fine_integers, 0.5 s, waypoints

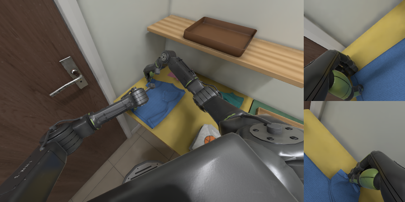R 622 -236 39, 0 0 -100, 73 68 0, 0, tips 15 46 125, 22 53 126, 2 49 126, -13 47 121, -28 49 109. L 477 -63 15, -1 0 -100, -90 -43 1, 32, tips 15 -23 124, 21 -70 125, 4 -70 125, -12 -70 122, -28 -73 109. Base. Head -23 54. Camera 91 -30 588, 54 -23 -81, -39 -92 0
62164,-23616,3905,-12493,-28824,5,0,1454,4641,12463,2161,5322,12640,155,4942,12615,-1264,4691,12117,-2760,4870,10922,47739,-6333,1539,26527,-16677,-119,3211,1506,-2298,12425,2101,-7011,12495,436,-7008,12493,-1239,-7036,12165,-2804,-7251,10906,0,0,0,-3970,9437

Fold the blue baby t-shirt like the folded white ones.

62168,-23581,3891,-12496,-28822,0,0,1966,8100,10707,1917,3268,11692,481,3844,12030,-1260,4754,12205,-2774,4893,10919,47285,-6552,1433,26540,-16688,-118,1789,1481,-3062,12426,2099,-6361,12496,439,-6210,12497,-1239,-6030,12168,-2787,-6211,10905,-1,-7,8,-4035,9436
